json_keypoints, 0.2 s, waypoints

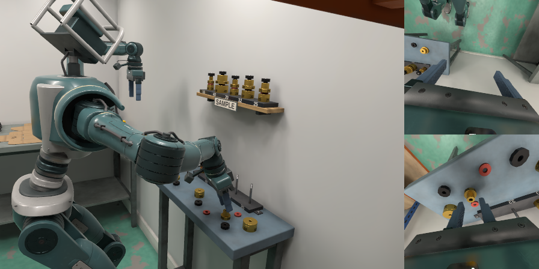R 428 -341 49, 35 -5 -94, 14 99 0, 35. L 303 286 313, 0 0 -100, 0 100 0, 110. Base. Camera -48 -1029 494, 46 85 -25, 88 -47 6
{"right": {"points": [386.7, -335.2, 161.4, 424.2, -368.0, 48.8, 432.0, -313.6, 49.0]}, "left": {"points": [302.6, 286.2, 432.7, 302.6, 351.2, 312.7, 302.6, 221.2, 312.7]}, "base": [0.0, 0.0, 0.000]}

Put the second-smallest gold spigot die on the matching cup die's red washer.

{"right": {"points": [387.0, -335.7, 144.9, 424.6, -368.5, 32.3, 432.4, -314.1, 32.5]}, "base": [-0.2, 0.0, 0.000]}
